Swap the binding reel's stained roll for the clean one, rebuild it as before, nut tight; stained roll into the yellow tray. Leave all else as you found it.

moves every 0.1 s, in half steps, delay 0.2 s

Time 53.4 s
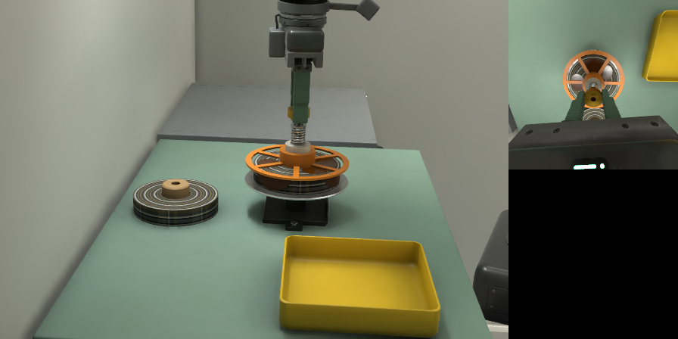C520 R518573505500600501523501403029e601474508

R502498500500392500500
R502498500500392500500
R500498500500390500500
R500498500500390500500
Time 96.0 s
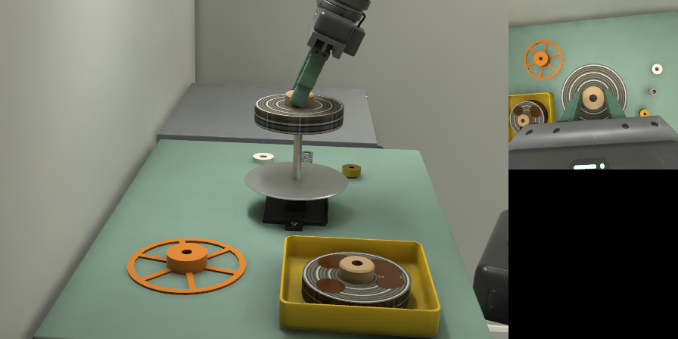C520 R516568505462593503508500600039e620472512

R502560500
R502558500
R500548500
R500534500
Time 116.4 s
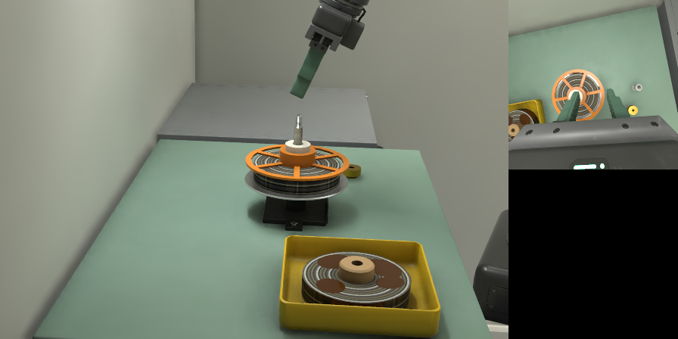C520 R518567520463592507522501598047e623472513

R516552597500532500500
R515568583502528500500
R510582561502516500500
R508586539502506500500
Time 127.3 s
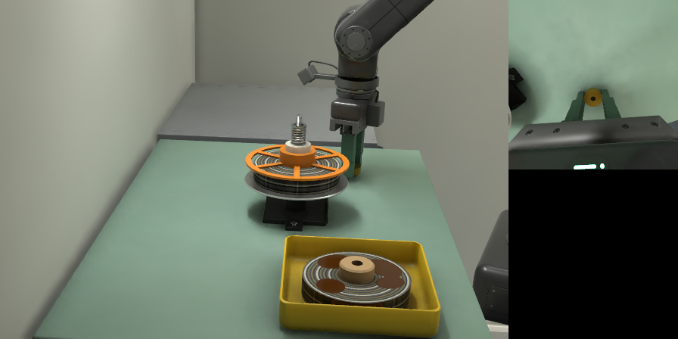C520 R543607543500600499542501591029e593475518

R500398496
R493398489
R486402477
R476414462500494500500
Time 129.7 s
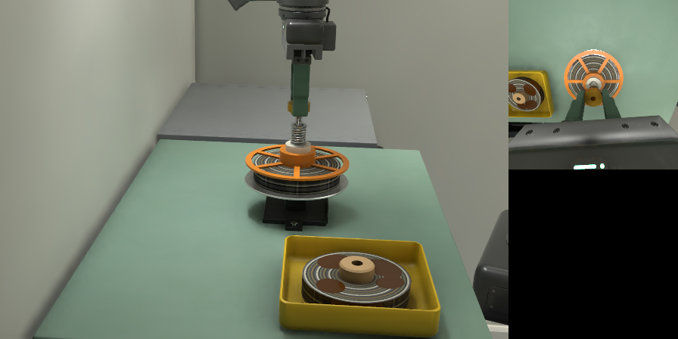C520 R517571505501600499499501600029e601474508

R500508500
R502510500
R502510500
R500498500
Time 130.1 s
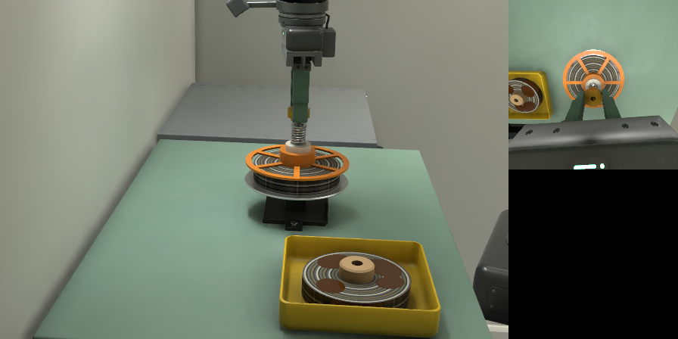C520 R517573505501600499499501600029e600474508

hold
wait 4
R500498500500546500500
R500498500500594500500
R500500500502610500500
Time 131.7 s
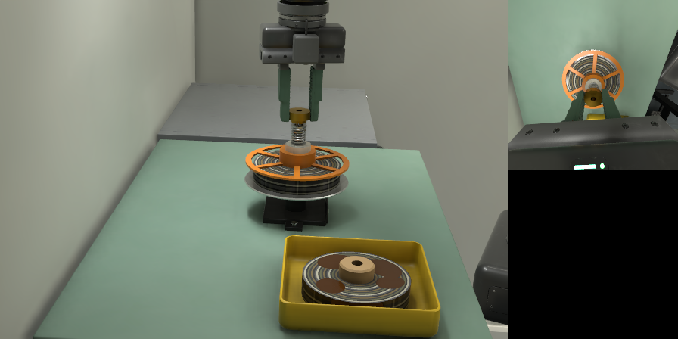C520 R517574505500600500600500498029e600474508

R500500500500610498500
R500500500500610498500
R500500500500608498500
R500500500500608498500
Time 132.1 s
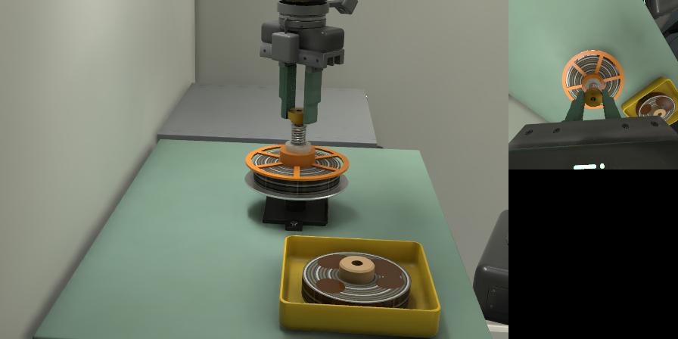C520 R517574505500600500557499418029e600474508

R500500500500610498500
R500500500500610500500
R500500500500610500500
R500500500500610498500
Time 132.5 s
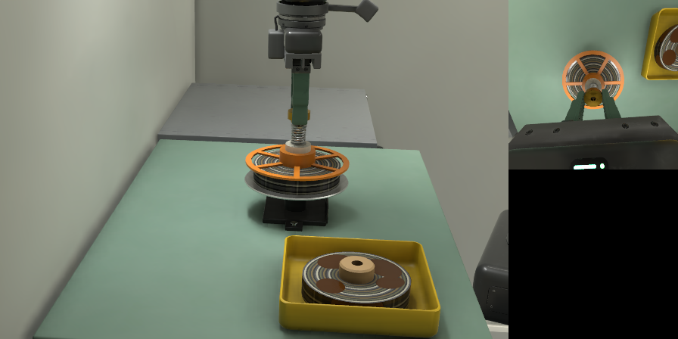C520 R517574505501600499489499401029e600474508

R500500500500610498500
R500500500500610500500
R500500500502608500500
R500500500502608498500
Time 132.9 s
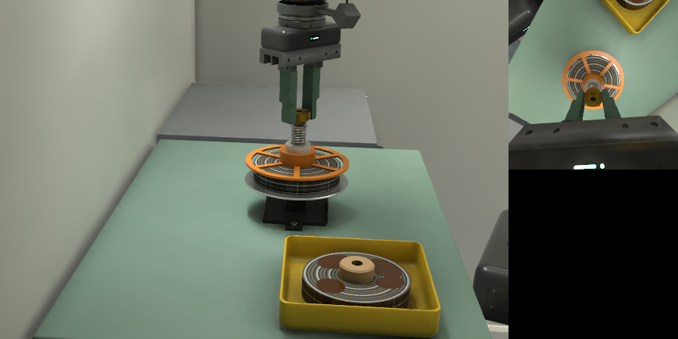C520 R517574505501600499418500442029e600474508

R500500500500610498500
R500500500500610500500
R500500500500610500500
R500500500500610498500
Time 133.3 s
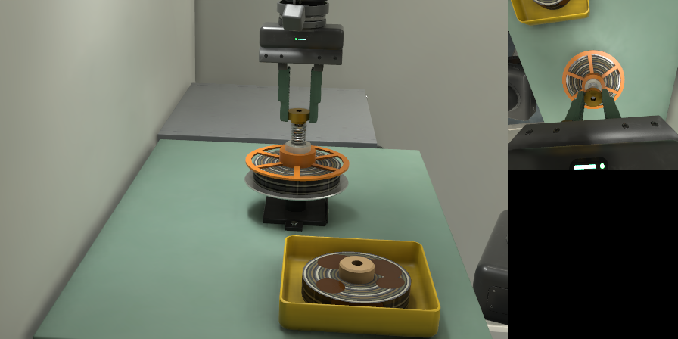C520 R517574505500600499402501521029e600474508

R500500500500602498500
R500500500500562500500
R500500498500522500500
hold
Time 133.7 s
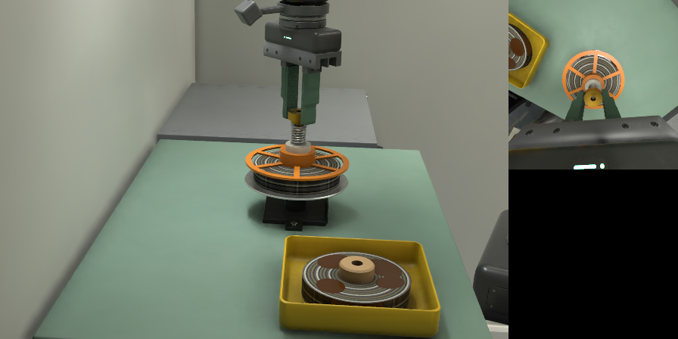C520 R517574505500600499449501586029e600474508

hold
R500500500500500500500
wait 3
R500500500500500500510
hold
R500500500500498500500
hold
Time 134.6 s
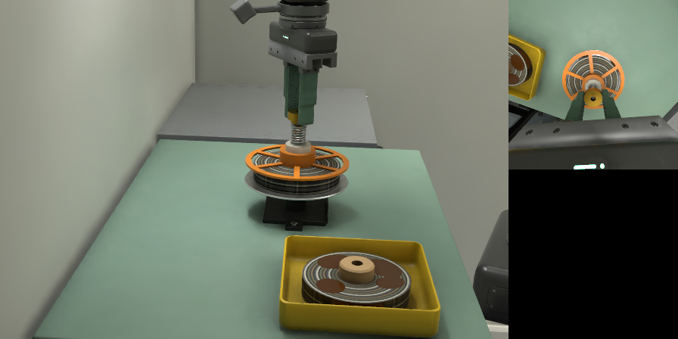C520 R517574505500600499458501591029e600474508

hold
hold
R502498500500496500500
R502498500500462500500
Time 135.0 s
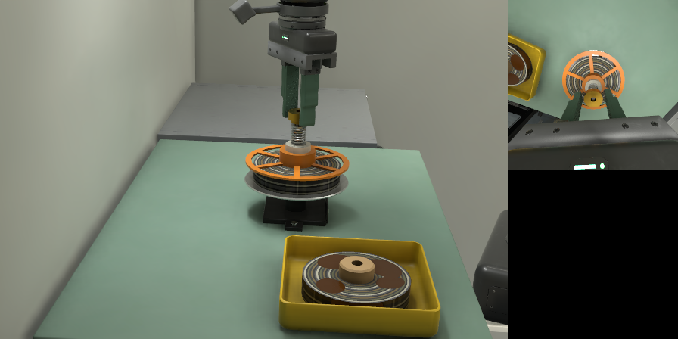C520 R517574505500600499457501590039e600474508

R502500500500418500500
R502500500498396500500
R502500502498392500500
R500500502500390502500
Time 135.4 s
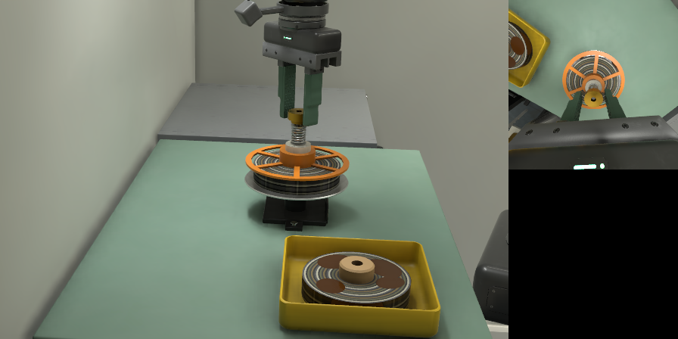C520 R517574505500600499425501566039e600474507

R502500502500390502500
R502498500498390500500
R500498500498390500500
R500500502500390500500
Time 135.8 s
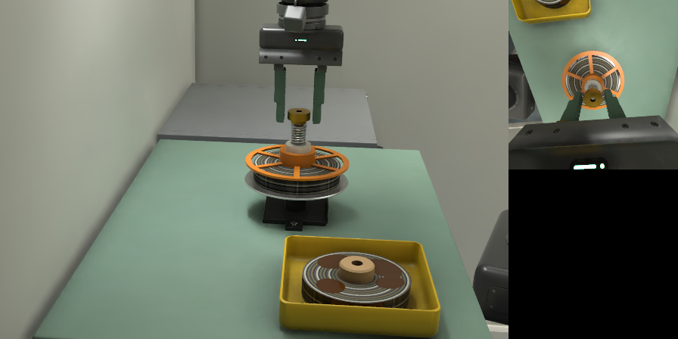C520 R517574505500600499400500499039e600474508

R502500502500392502500
R502498500498392502500
R502498500500390500500
R500500502500390500500
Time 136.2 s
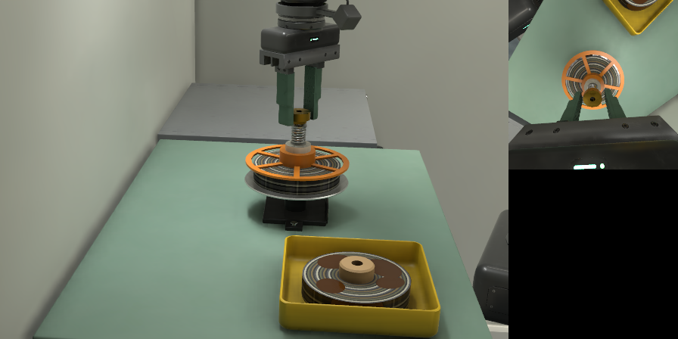C520 R517574505501600499434500425039e600474508

R502500502500390500500
R502498502500390500500
R502498500498392500500
R500500500498392502500
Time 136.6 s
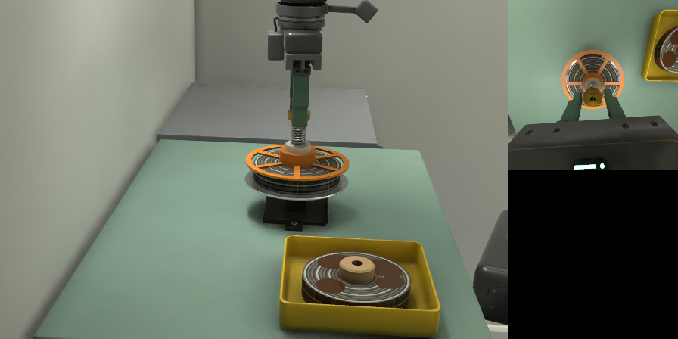C520 R517574505501600499512499401039e600474507

R500500502500390502500
R502500502500390500500
R502500500500390500500
R502498500498390502500
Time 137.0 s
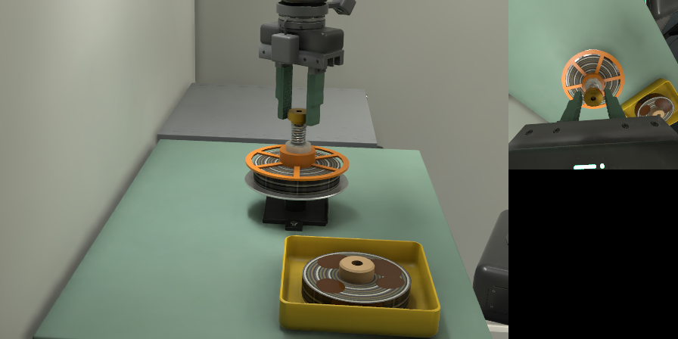C520 R517574505501600500582499442039e600474507

R502498500498392502500
R500498502500392500500
R500500502500390500500
R502500500498390502500
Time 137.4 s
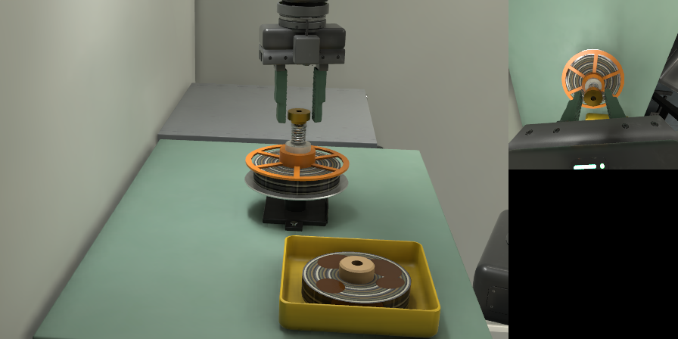C520 R518574505500600499598500521039e600474508

R502500500498394502500
R500498500500428502500
R500498502500472500500
hold
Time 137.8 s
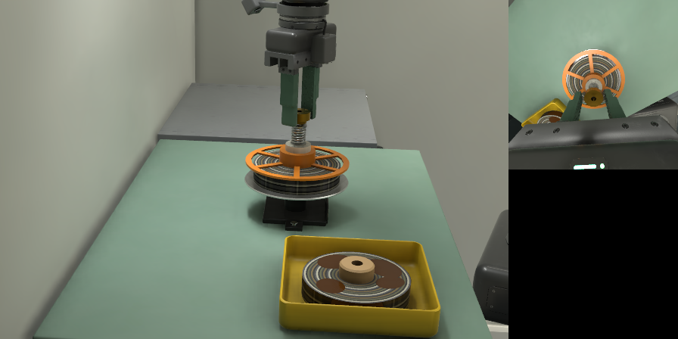C520 R518574505500600499550501586039e600474508

hold
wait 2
R502500500
hold
hold
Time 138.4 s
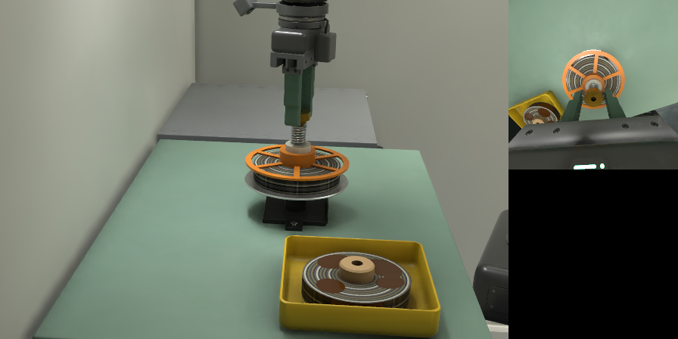C520 R517574505500600499539500592039e600474508

R502500502500500500486
hold
hold
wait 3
R502498500500502500500
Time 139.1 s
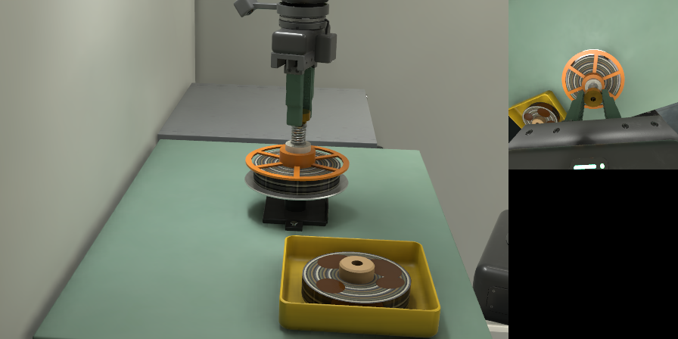C520 R518574505501600499539500592029e600474508

R502498500500536500495
R502498500500582500500
R502498500500604500500
R502498500502608500500
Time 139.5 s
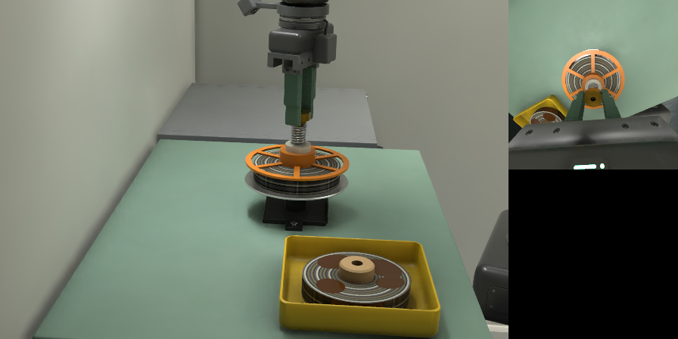C520 R518574505500600499565500576029e600474508

R502498500502610498500
R502498500500610498500
R502498502500610498500
R502498502500610498500
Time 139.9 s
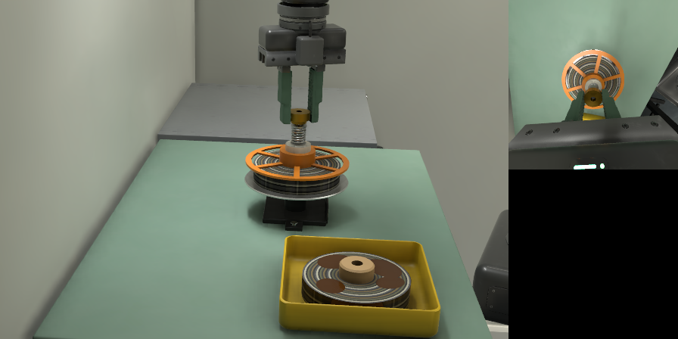C520 R517574505500600500599500513029e600474508

R502498500500610498500
R502498500500610498500
R504498500500610498500
R504498500500608498500
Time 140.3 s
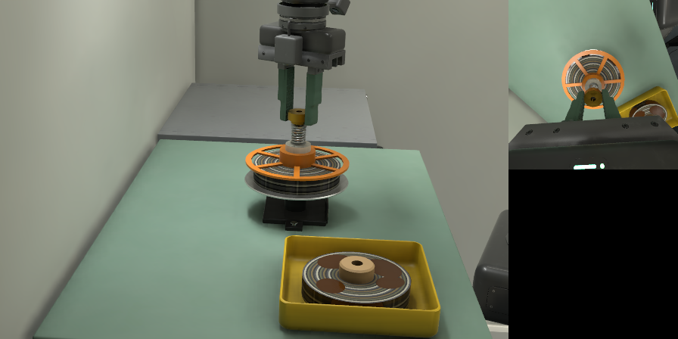C520 R517574505500600500576500435029e600474508

R504498500500608498500
R504498500500610498500
R504498500500610498500
R504498500500610498500
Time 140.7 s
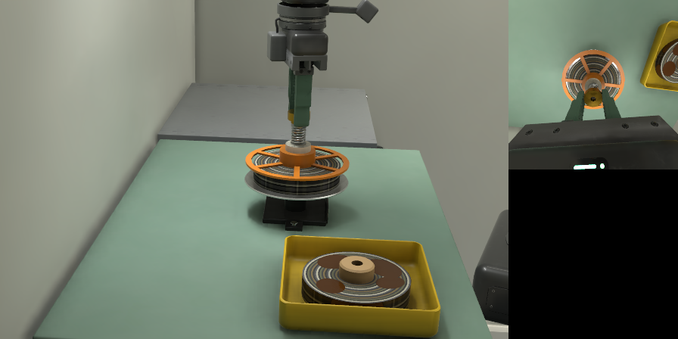C520 R517574505500600500504500400029e600474508

R504498500498610498500
R504498500498610498500
R504498500500610498500
R502498500500610498500
